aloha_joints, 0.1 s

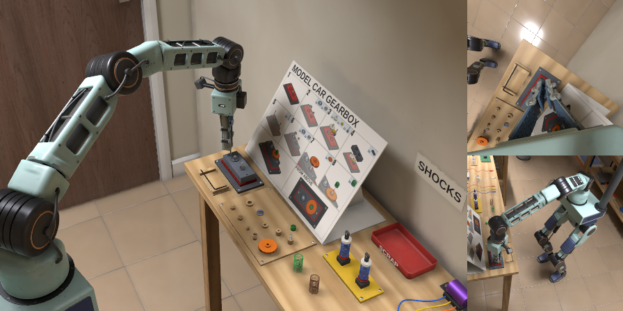R joints -27 65 -29 50 27 71 59, 674 179 69, -1 0 -100, 82 57 -1, 5. Torso joints 361. Base. Camera -190 -873 1104, 50 60 -62, 76 -65 -1
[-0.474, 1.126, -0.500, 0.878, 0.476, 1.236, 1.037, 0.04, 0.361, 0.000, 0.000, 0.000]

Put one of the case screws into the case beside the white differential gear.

[-0.474, 1.131, -0.498, 0.881, 0.477, 1.227, 1.036, 0.00, 0.361, 0.000, 0.000, 0.000]
